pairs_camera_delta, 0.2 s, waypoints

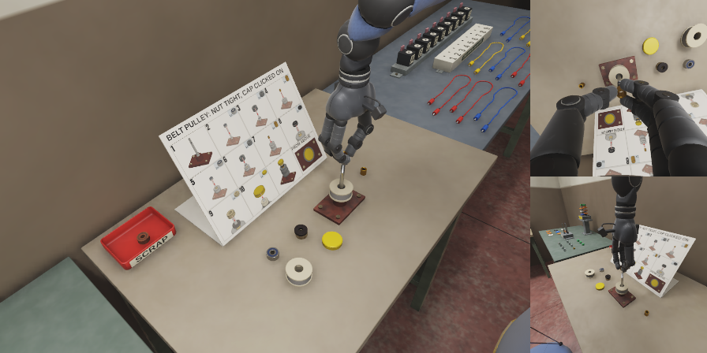R 185 -59 882, 5 74 67, -86 38 -35, 3, tips 0 -13 176, 15 11 178, -15 13 178. Base. Camera 743, -7 -74 -67

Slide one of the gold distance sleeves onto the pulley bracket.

position x=+0 y=+3 z=+4 rotation rx=+0.5 ry=+0.1 rz=-0.3 grip=-3 thumb thumb_x=+0 thumb_y=+6 thumb_z=-2 index index_x=+0 index_y=-4 index_z=-1 middle middle_x=+0 middle_y=-4 middle_z=-2 | base forward=+0 left=+0 turn_left=+0.0
